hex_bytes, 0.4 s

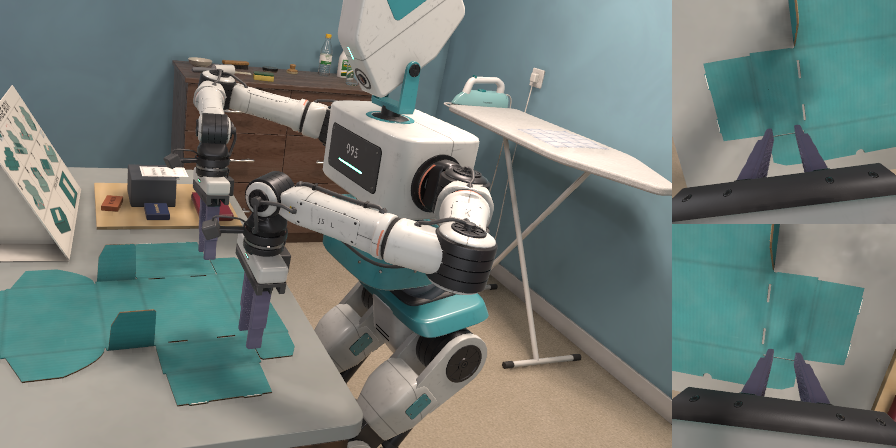R -196 587 1250, 2 100 -8, -39 8 92, 38. L -66 587 946, -4 100 8, -39 -9 92, 39. Base. Camera 625, 5 37 93, 99 -14 0

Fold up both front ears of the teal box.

6568BF84F7C98117FFAE065473A8558478007FCB11800800800
